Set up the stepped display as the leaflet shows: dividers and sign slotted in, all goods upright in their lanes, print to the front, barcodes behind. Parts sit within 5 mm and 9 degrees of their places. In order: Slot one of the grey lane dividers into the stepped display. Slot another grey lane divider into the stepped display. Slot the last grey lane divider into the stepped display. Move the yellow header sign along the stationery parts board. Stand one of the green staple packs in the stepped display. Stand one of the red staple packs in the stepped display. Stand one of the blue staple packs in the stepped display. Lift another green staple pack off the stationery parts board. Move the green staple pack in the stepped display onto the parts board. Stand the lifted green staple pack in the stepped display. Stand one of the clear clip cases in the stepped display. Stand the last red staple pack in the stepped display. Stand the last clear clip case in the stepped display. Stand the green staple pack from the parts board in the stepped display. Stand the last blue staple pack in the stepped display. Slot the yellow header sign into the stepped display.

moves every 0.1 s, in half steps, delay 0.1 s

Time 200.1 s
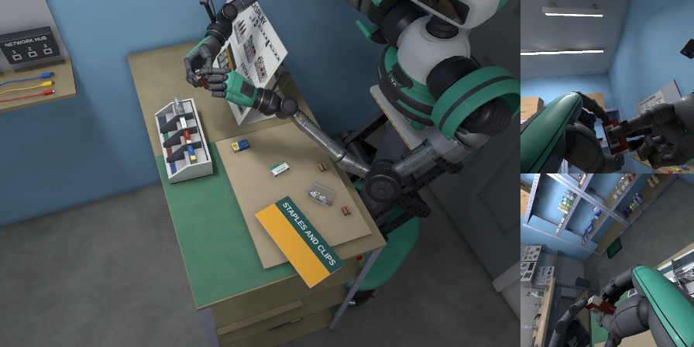C555 R467696465523507403412544482009t515534624i524557626m507558625r490541557l478541552e540677574 L468695460410530532539589526035t515488624i515421625m506455563r490457556l478458550e589735414

Lt500512500i500486500m500501506
Lt500511500i500487500m500500507r500502507l501502506
Lm500500506l500501503
Lm500500505r500500503
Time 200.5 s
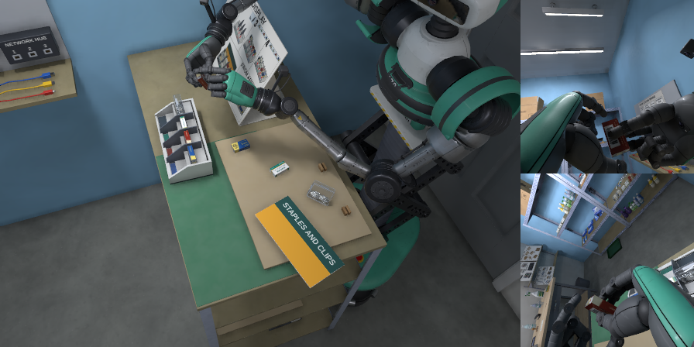C555 R467696465523507403412544482009t515534624i524557626m507558625r490542556l478542551e540677574 L468695460410530532539589526052t515499624i515408626m506456569r490459560l478460554e589735414

Lr500500502l500500502
R498500507 L509496497m500500502r500500502
R493500517503500501500 L528492490
R488504519509500507500 L546496481498502494500r500500502l501500502
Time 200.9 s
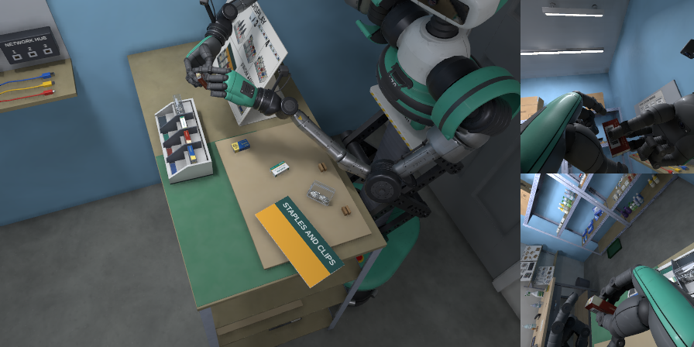C555 R466696465523507403412544482009t515534624i524557626m507558625r490542556l478542551e540677574 L469694459410530532539589526056t515502624i515405626m506456574r490459565l478460557e589736413

R482510510518500515500 L558506473495506487500
R477520495527498522500 L565522462491508480500
R474528480536498530500 L571538456486512473500l500501501
R469532473543496531500 L574550452484516466500
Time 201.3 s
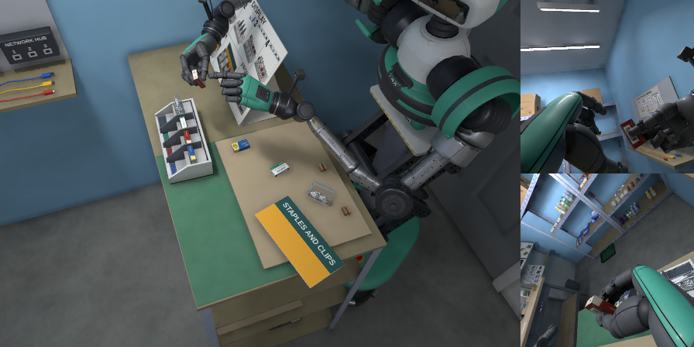C555 R463699468523521405408537486009t515534624i524557626m507558625r490542556l478542551e539676573 L481695454414538534546586521056t515502624i515405626m506456574r490459566l479460559e595735398

R469532473545496531500 L576554450485518463500
R469532473544494529500 L576554450485518463500
R469534473546492528500 L576554452482520462500
R469534473547490526500e470464439 L576552452482520462500
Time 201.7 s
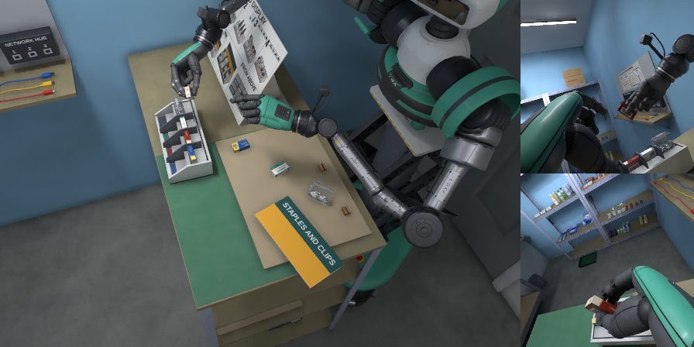C555 R456707463518554418402519491009t515534624i524557626m507558625r490542556l478542551e533670564 L497707445430561538567574506056t515502624i515405626m506456574r490459567l479461560e605725372

R468534471547490524500 L576552450483520464500
R468534469548488523500 L576552450485520463500
R470536470550486521500 L574550451485520463500
R470536470549486519500 L574550451485522465500
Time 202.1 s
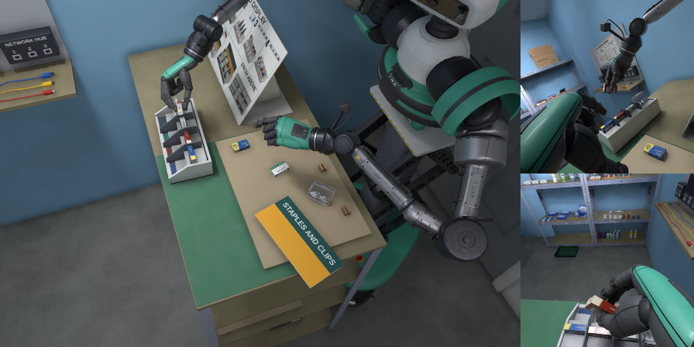C555 R449716458512581442401505487009t515534624i524557626m507558625r490542556l478542551e527664550 L514719435454581537583554487056t515502624i515405626m506456574r490459567l479461560e617707355

R468538471548486517500 L574552452485522465500
R470540470545484514500 L573552453485522465500
R473546471539486509500 L573552453485522465500
R477552478530490506500e495520419 L569550456486522467500
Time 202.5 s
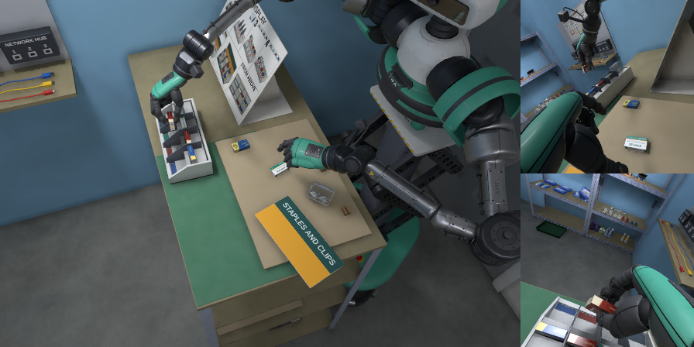C555 R441726452506597478403500474009t515534624i524557626m507558625r490542556l478542551e522666527 L533732424485594532590526466056t515502624i515405626m506456574r490459567l479461560e630691349

R485558486517494505500 L566550460487522469500
R489550493508498504500 L554540466491518474500
R494540496 L539528478493514481500
R497522497 L521516488496508489500
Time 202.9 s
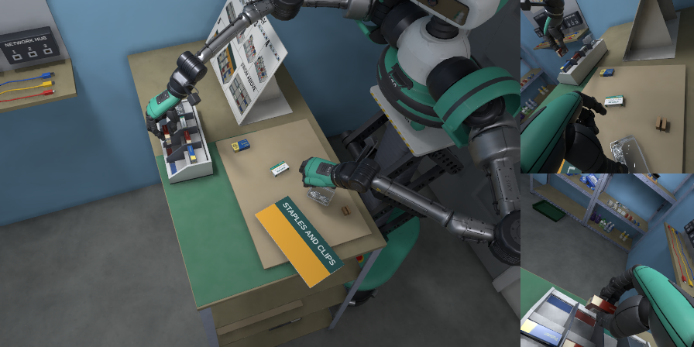C555 R438736450504599490404501471009t515534624i524557626m507558625r490542556l478542551e522670519 L546741417507597525588506453056t515502624i515405626m506456574r490459567l479461560e634688348

hold
Rt503514495m499494498r499501499
hold
hold
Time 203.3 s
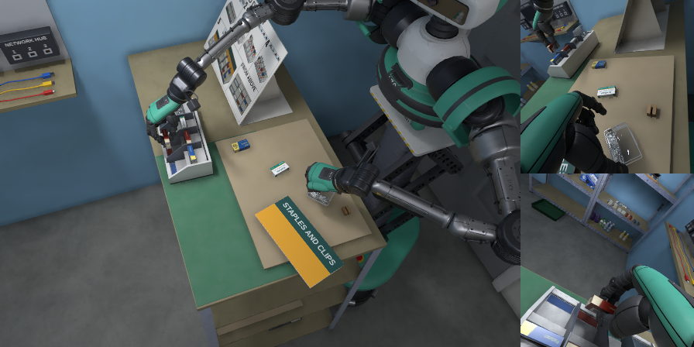C555 R438739450503599490404500471009t515534624i524557626m506558625r490542556l478542551e522672518 L549743415513596523587501450056t515502624i515405626m506456574r490459567l479461560e635688348

hold
R500504500 L502508499
R503508501499500503500 L501516497
R503512501499502504500 L501522497
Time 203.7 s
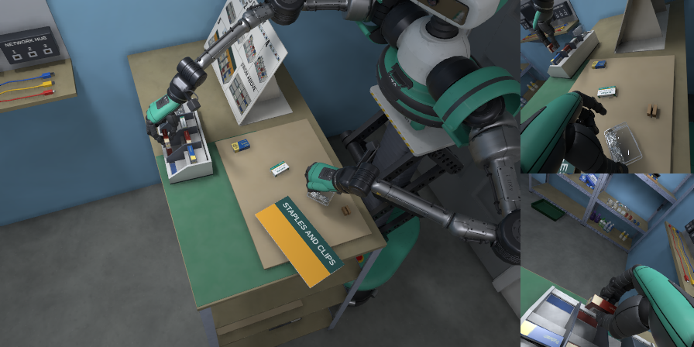C555 R438739450503599490404500471009t515534624i524557626m506558625r490543556l478542551e522672518 L549743415513596523587501450056t515502624i515405626m506456574r490459567l479461560e635688348

R503512501 L499524498
R502514499501502504500 L500524500
R502518499 L500522500
R502522499 L500518500
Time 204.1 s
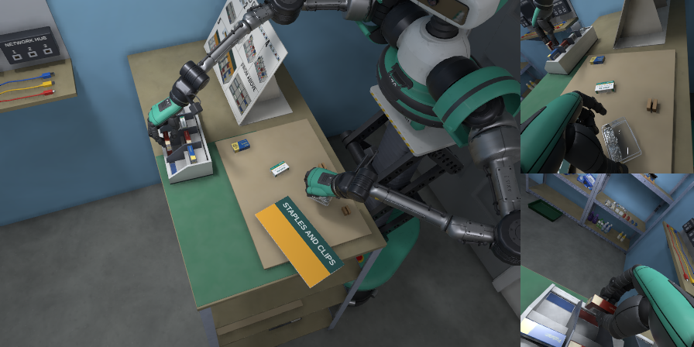C555 R438742450500599490404498472009t515534624i524557626m506558625r490543556l478542551e522672518 L549748415513596523587500450056t515502624i515405626m506456574r490459567l479461560e635690348

R500526500 L500516500
R500528500 L500516500
R500532500 L502516499
R500528500 L502514499
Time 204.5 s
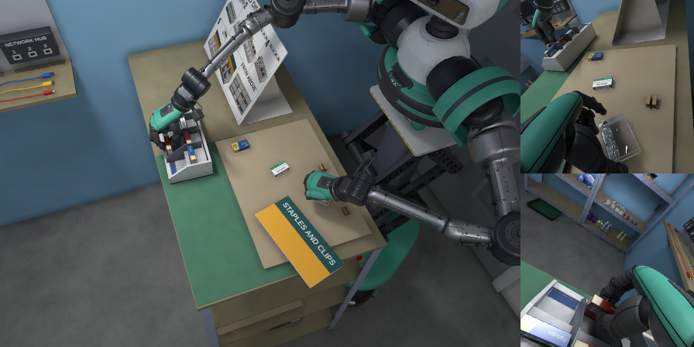C555 R438747450500599490404497472009t515534624i524557626m506558625r490543556l478542551e522675517 L549752415513596523587500450056t515502624i515405626m506456574r490459567l479461560e634691349

R502524499 L500512500
R500518500 L500508500
R500514500 L500506500
hold
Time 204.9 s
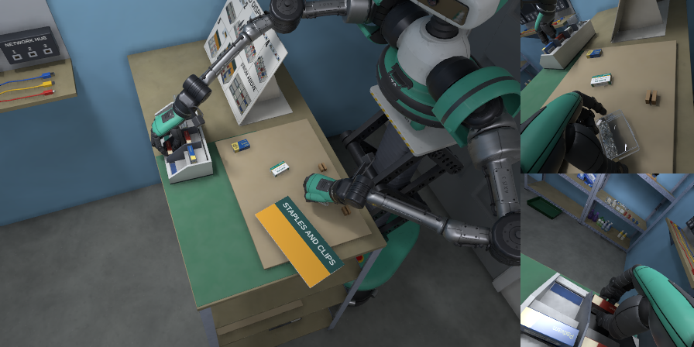C555 R438753450500599490404497472009t515534624i524557626m506558625r490543556l478542551e522678516 L549755415513596523587500450056t515502624i515405626m506456574r490459567l479461560e634692349

hold
hold
Rt501507498i499496499m500497499 Lt501495500i500504500
Rt500499500i500499500m500499500
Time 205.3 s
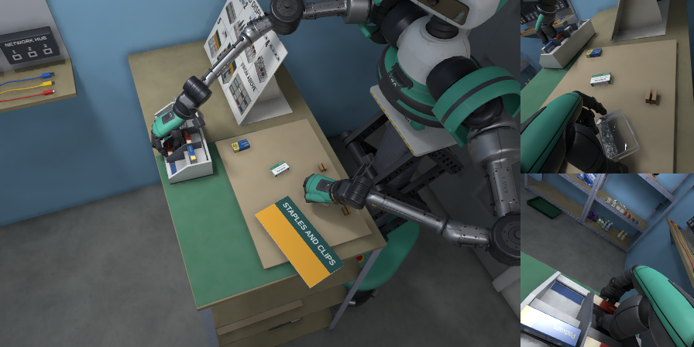C555 R438754450500599490404497472009t515534624i524557626m506558625r490543556l478542551e522679516 L549756415513596523587500450056t515502624i515405626m506456574r490459567l479461560e634692349

Ri500501500m500501500 Lt500495500i500504500
Rt500499500i500502500m500502500 Lt500495500i500504500
Rt500499500i500503500m500503500 Lt500495500i500504500
Rt500498500i500503500m500504500 Lt500495500i500504500
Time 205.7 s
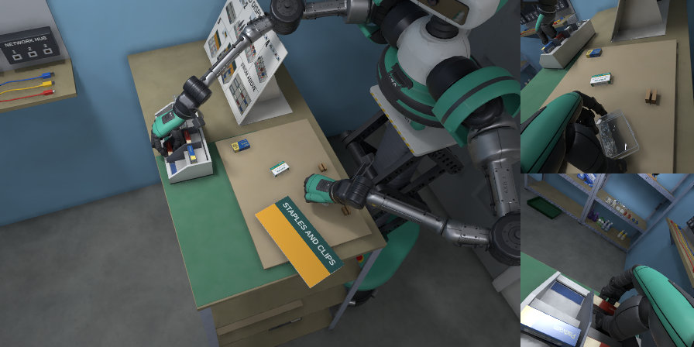C555 R438753450500599490404497472013t515531624i524559626m506559625r490543556l478542551e522679516 L549756415513596523587500450046t515495624i515411626m506456574r490459567l479461560e634692349

Rt500497500m500504500 Lt500496500i500504500
Rt500498500m500502500 Lt500498500i500502500
Lt500493500i500507500m500500499r500500498l500499498
Lt501488500i501512500m500500497r500500497l501500497
Lt501487500i501513500r500500497l501500497
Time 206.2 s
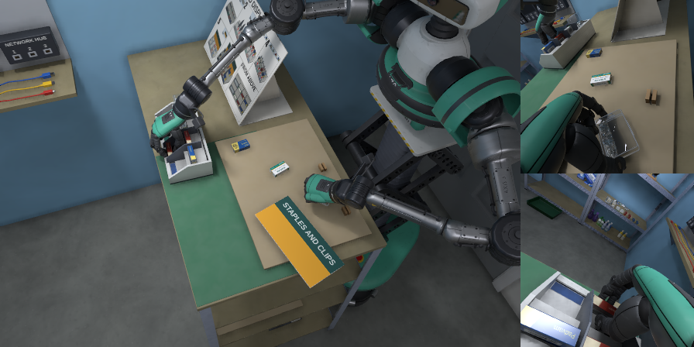C555 R438753450500599490404497472018t515529624i525562626m506563625r490543556l478542551e522679516 L549756415513596523587500450043t515493624i515413625m506456574r490459566l479461560e634692349

Lt501486499i501514499m500500497r500500497l501499497
Lm500500497r500500497l501500497
Rt501499500 Lm500500497r500500497l500500498
Lm500500497r500500497l500500498
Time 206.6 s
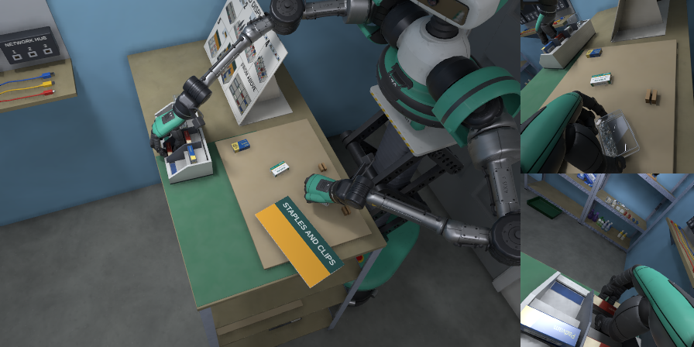C555 R438753450500599490404497472018t515529624i525562626m506563625r490543556l478542551e522679516 L549756415513596523587500450041t515492624i515414625m506456569r490460561l479461555e634692349

R500490500t501494500i500507500m500506500r500499502l500499501 L500488500
R500472500t500489500i500510500m500509500r500498506l501498505e499478503 L500466500m500500497r500499497l500499498
R503444503498502501500r500500505l500498504 L491444505501496504500
R510418505495504498500t499494500i499504500r500499503l501498504 L475428513503488509500i501513500m500500497l500499498
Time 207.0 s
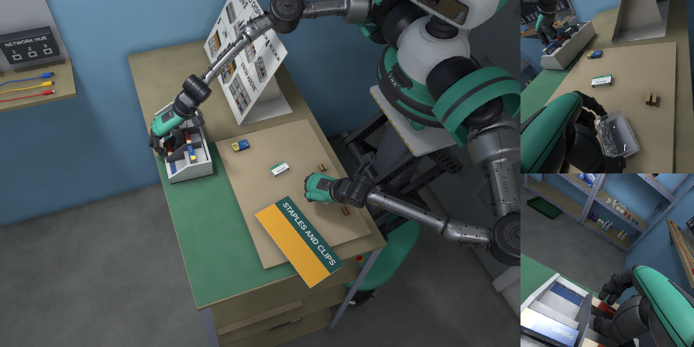C555 R438751450500599490404497472028t516524624i525568626m506568625r490541558l478541552e522677516 L549753415513596523587500450042t515492624i515414625m506456566r490459559l479460553e634691349

R519404510488508496500t499500500r500500502l501498503 L456430524508478516500m500499498r499499498
R530402513480512490500t500503500r500500502l501499503e507438561 L432442535515468524500e475506500
R541416519474518486500t500503500r500500502 L420454543519460529500
R548436523468522482500r500500502 L415458547520460533500
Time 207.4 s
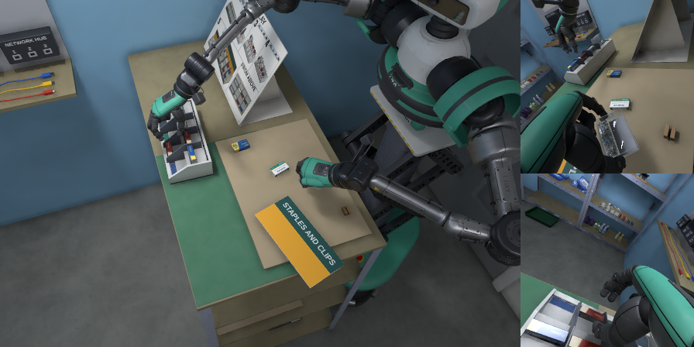C555 R442732451502598481402497478037t515520624i524572626m506572625r490541562l479538557e522665526 L539739419498596530593513464042t515492624i515414626m506455563r490458556l478459551e632690348

R555450525463524479500r500500502l500500501 L414460550523460534500
R560460525462526477500r500500502 L412462550525462536500
R562464527462528475500l500501501 L412460550526464537500
R561466527461526474500r500499501e530492579 L412460550527464539500
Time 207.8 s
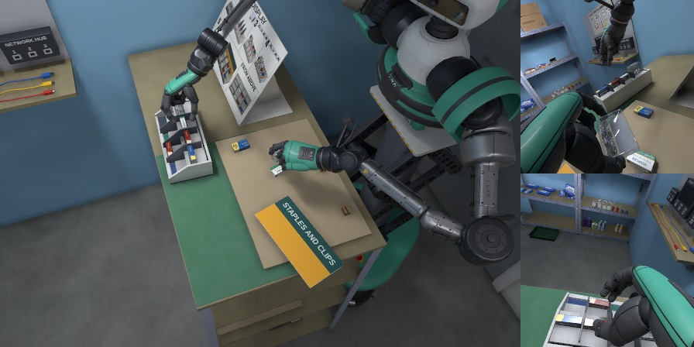C555 R455720456509588453400509498035t515522624i524572626m506572625r490541565l478538559e527658548 L517729431462583540591542500042t515492624i516414626m506455563r490458556l478459551e619708355

R561466527462526471500 L412462550529466541500
R562468527464526470500 L410462551530468542500
R562468525464524470500 L412462550530470542500e461610635
R557466524467522472500 L414464550530472542500e464594651
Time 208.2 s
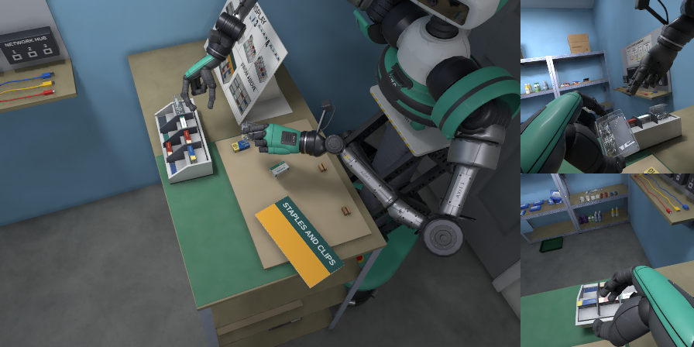C555 R466713460512572432404527511035t515522624i524572626m506572625r490540566l478539559e533658559 L499721440434562543575560527042t515492624i515414626m506455563r490458556l478459551e611726371

R547468519474518473500 L424470544526476537500e473570645
R534476513481512481500 L446480532518484528500e480542611
R521484505490506489500 L470488517510490516500e486518562
R509494501496502495500 L487498507505494507500e495506527
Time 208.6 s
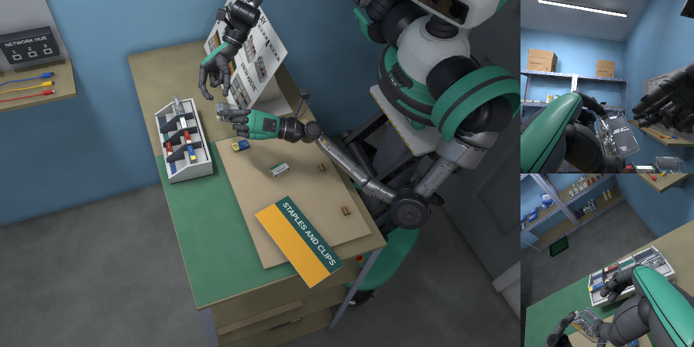C555 R476706463513555418412545517035t515522624i524572626m506572625r490540566l478539559e539660570 L483714448415535540552569549042t515492624i515414626m506455563r490458556l478459551e605740398

Le499502509
hold
hold
R505510496497502497500
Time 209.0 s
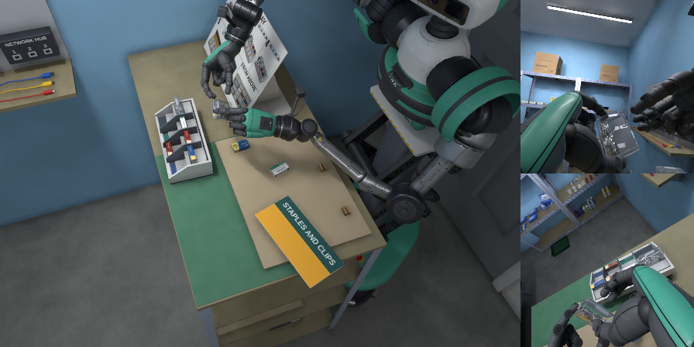C555 R477705463513553416413547517035t515522624i524572626m506572625r490540566l478539559e540660571 L481713448413532538549570552042t515492624i515414626m506455563r490458556l478459551e604741401

R509520490496502495500
R509522484497502497500
R505516479
R503512480
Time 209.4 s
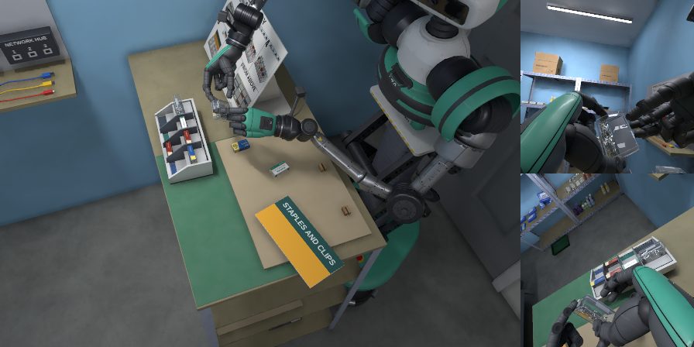C555 R478709461513551415415549517035t515522624i524572626m506572625r490540566l478539559e538661569 L481713449413532538549570552042t515492624i515414626m506455563r490458556l478459551e604741401

R504510486
R502506493
R501500497
hold
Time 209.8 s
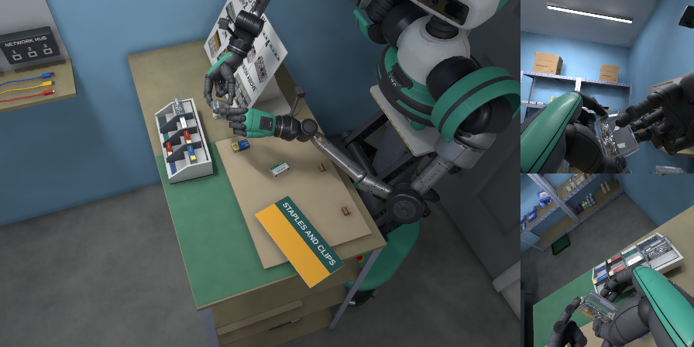C555 R479710458513551415415549517035t515522624i524572626m506572625r490540566l478539559e537661568 L481713448413532538549570552042t515492624i515414626m506455563r490458556l478459551e604741401

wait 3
Rt500505500i500493499m500495500
hold
Ri500494500m500495500
Rt500504500i500496500m500495500
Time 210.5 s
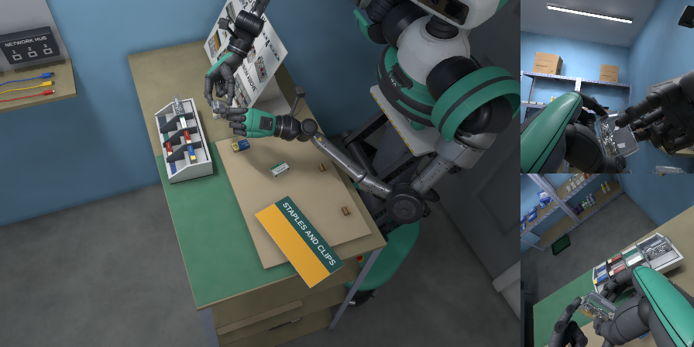C555 R479710458513551415415549517026t515526624i524566625m506567625r490540566l478539559e537661568 L481713449413532538549570552042t515492624i515414626m506455563r490458556l478459551e604741401

Ri500501500m500495500
Rt500504500i500501500m500495500
Rt500501500i500498500m500499500
Rt500506498i500495499m500497498r500500499l501500499
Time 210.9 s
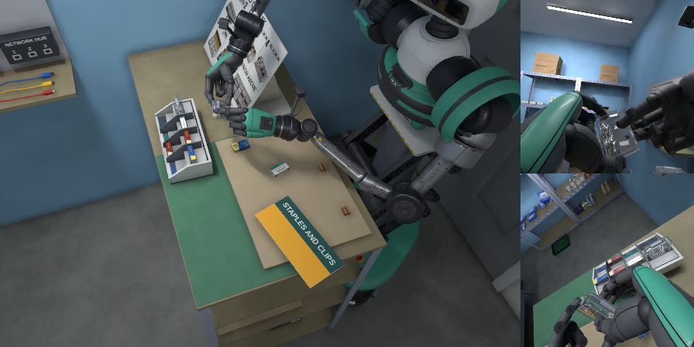C555 R479710458513551415415549517021t515528624i524565625m506564626r490540566l478539559e537661568 L481713448413532538549570552042t515492624i515414626m506455563r490458556l478459551e604741401

Rt500510497i499493498m500494497r500500497l501500497
Rt501512496i499493498
Rt501512497m500493498r500500497l501500497
Rr500500497
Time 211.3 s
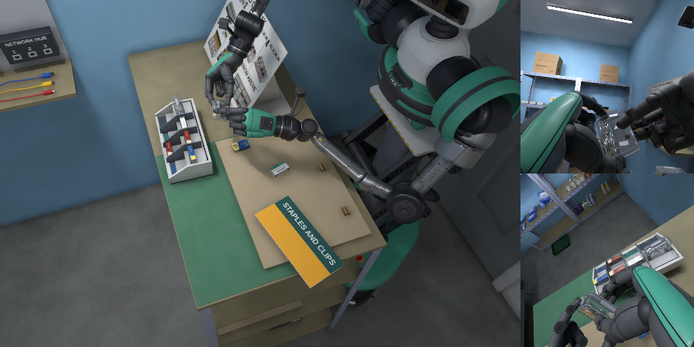C555 R479710458513551415415549517019t515530624i524563625m507563625r490540562l479539556e537661568 L481713449413532538549570552042t515492624i516414626m506455563r490458556l478459551e604741401

Rl500500498
Rr500500497l500500498
hold
Rr500501497l500501498
Lt501490500i500510500r500499500l500499500
Lt500497500i500503500l500499500
Rr500501499l500501499 Lt500501500i500499500r500501500l500501500
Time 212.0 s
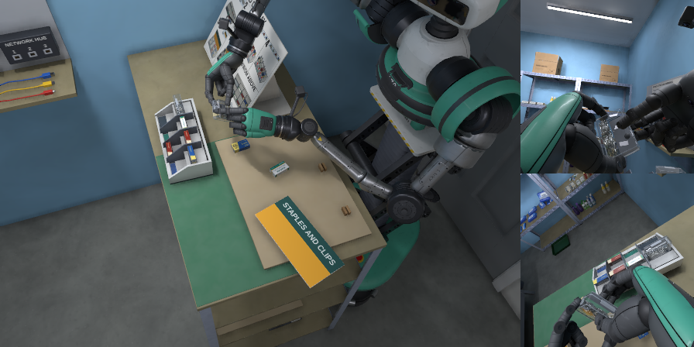C555 R479710458513551415415549517019t515530624i524563625m507563626r490541558l479540552e537661568 L481713448413532538549570552042t516492624i515414626m506455563r490458556l478458551e604741401

Lt500501500i500499500r500501500l500501500
Lt500502500i500498500
Rm499493497r500501499l500501499 Lt500502500i500498500
Lt500506500i500495500m500500502r500500501l501500501
Lm500501505r500501502l501502503
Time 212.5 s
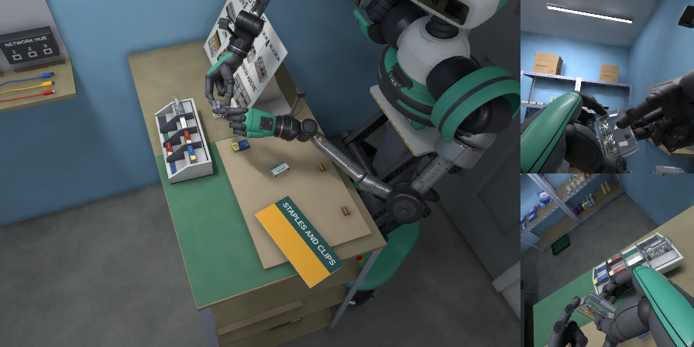C555 R479710458513551415415549517019t515529624i524563625m506563625r490542557l478542551e537661568 L481713448413532538549570552047t515495624i515410626m506455563r490459556l478459551e604741401

Lm500500506r500501506l501501505
Lm500500506r500501504
L504498499m500500505r500500503l500500502
R500496506 L520492491m500501504r500500502l500500502
